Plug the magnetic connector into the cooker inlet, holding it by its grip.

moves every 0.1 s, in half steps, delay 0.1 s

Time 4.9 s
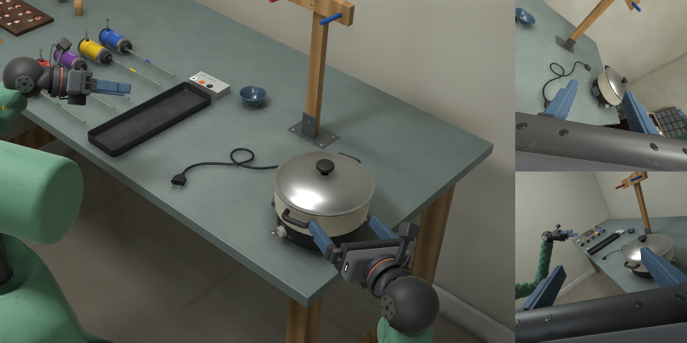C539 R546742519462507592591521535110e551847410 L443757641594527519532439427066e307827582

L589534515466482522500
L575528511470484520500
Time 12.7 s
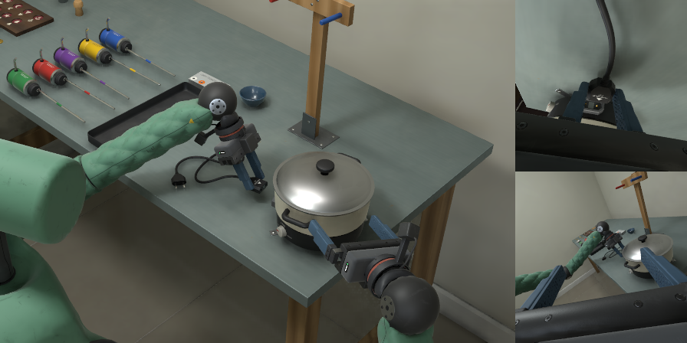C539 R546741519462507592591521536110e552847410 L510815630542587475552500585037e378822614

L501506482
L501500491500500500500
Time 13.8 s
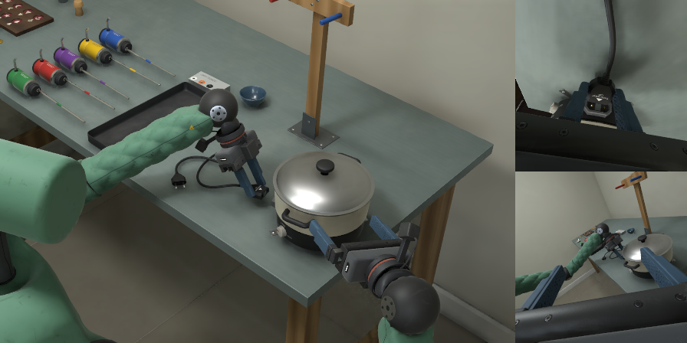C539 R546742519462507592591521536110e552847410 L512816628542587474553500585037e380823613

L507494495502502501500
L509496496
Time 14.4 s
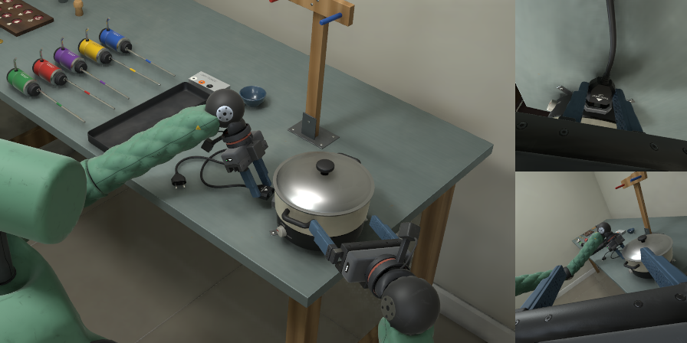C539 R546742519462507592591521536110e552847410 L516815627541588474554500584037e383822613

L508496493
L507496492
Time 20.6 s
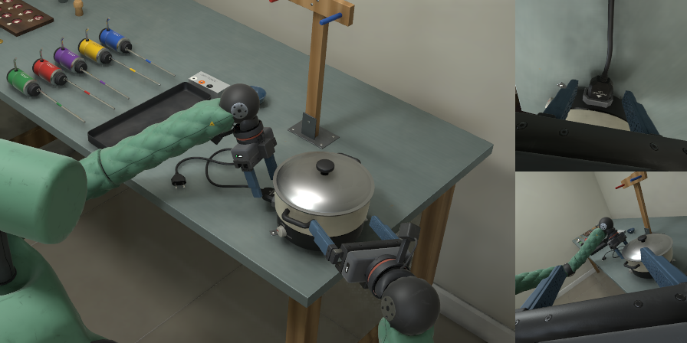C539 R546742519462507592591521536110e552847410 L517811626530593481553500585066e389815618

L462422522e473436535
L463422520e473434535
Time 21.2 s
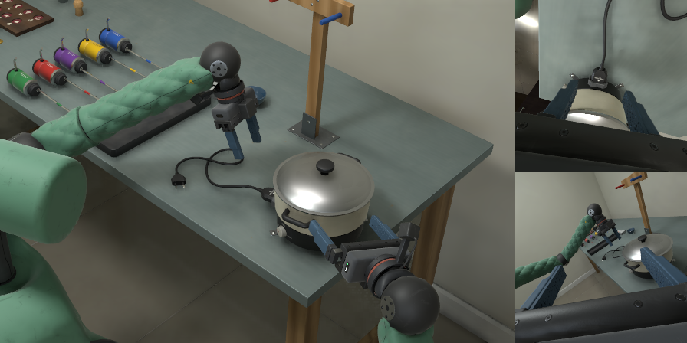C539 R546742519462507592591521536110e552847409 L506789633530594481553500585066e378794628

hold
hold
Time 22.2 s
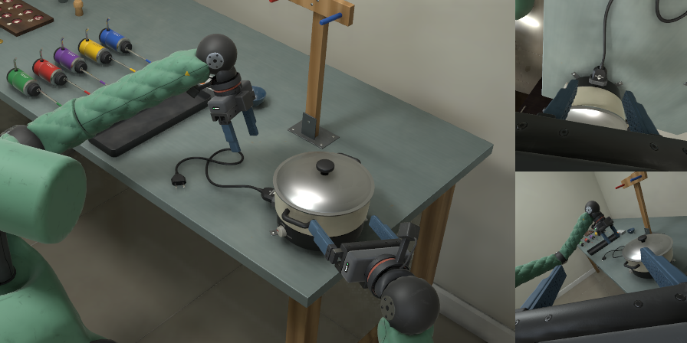C539 R546742519462507592591521536110e552847409 L505786634530593481553500585066e377791629

hold
hold
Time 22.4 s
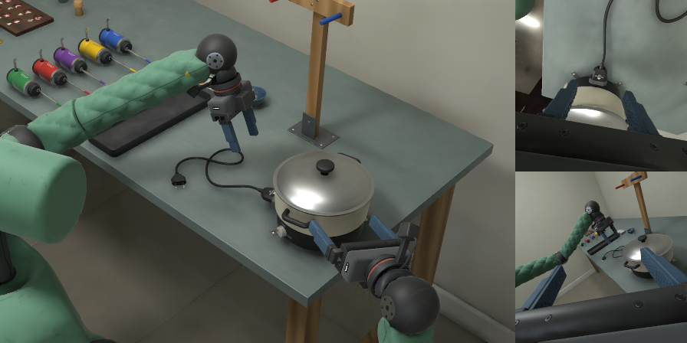C539 R546742519462507592591521536110e552847409 L505786634530593481553500585066e377791629

hold
hold
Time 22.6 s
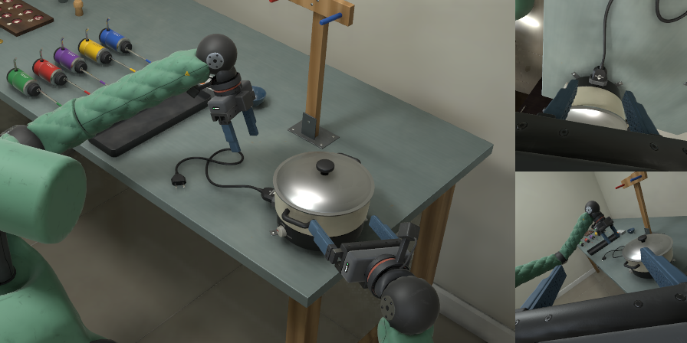C539 R546742519462507592591521536110e552847409 L505786634530593481553500585066e377791629

done
